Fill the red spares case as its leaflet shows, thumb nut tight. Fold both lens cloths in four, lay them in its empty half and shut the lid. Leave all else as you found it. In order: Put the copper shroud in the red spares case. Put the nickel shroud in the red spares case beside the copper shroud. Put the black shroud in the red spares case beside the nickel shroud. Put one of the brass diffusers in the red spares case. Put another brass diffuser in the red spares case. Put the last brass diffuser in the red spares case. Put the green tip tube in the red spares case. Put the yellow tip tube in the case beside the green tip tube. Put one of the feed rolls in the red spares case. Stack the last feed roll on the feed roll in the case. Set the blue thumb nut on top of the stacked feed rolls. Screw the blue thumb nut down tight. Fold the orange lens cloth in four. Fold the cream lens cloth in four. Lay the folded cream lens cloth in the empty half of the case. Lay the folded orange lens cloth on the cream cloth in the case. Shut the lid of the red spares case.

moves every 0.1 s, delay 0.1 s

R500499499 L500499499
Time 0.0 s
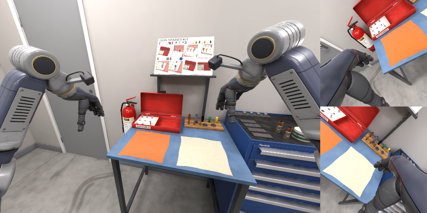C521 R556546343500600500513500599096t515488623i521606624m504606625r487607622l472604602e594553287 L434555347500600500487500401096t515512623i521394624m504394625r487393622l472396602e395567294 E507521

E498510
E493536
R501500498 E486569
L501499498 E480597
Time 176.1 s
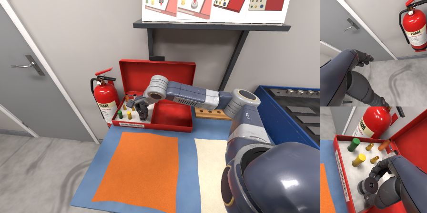C542 R476611352500600500437500578033t515522624i524570625m506570625r490543556l478541551e571572325 L379545297500600500541500409096t515512623i521394624m504394625r487393622l472396602e373557231 E476542

R501503499
R501503499
R500503499
R500503499
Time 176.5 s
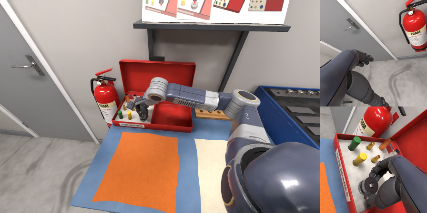C542 R476613352500600500437500578033t515522624i524570625m506570625r490543556l478541551e571573325 L379545297500600500541500409096t515512623i521394624m504394625r487393622l472396602e373557231 E476542

R501503499
R501503499
hold
hold
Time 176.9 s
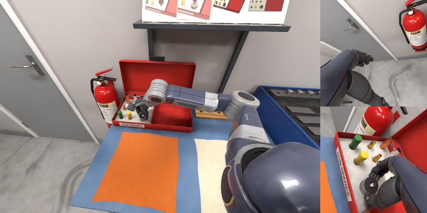C542 R476614352500600500437500578033t515522624i524570625m506570625r490543556l478541551e571574325 L379545297500600500541500409096t515512623i521394624m504394625r487393622l472396602e373557231 E476542

hold
Rt500507499i500497500m500497499
Rt499500500i500499500m500499500
Rt500498500i500501500m500501500
Rt500497500i500503500m500503500
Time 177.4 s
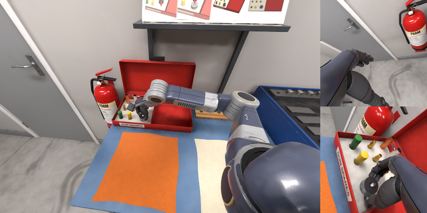C542 R476614352500600500437500578035t515520625i524571625m506571625r490543556l478541551e571574325 L379545297500600500541500409096t515512623i521394624m504394625r487393622l472396602e373557231 E476542

Rt500497500i500504500m500504500
Rt500496500i500504500m500505500r500499502l500499502
Rt500497500i500503500m500504500r500500504l500499504
Ri500502500r500499503l500499503
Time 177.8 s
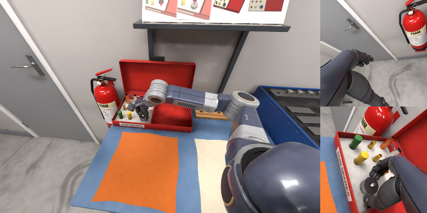C542 R476614352500600500437500578043t515517624i524575625m506575625r490542557l478541552e571574325 L379545297500600500541500409096t515512623i521394624m504394625r487393622l472396602e373557231 E476542

Rr500498506l501498503
Ri500501500l501498503
Rr500500503
Rr500500502l500500502
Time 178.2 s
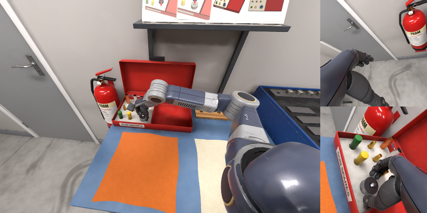C542 R476614352500600500437500578046t515516624i524577625m506577625r490540563l479539557e571574325 L379545297500600500541500409096t515512623i521394624m504394625r487393622l472396602e373557231 E476542

Rr500500502
Rl500500501
Rl500500501
R501497499r500500501
R501492499
R501487499
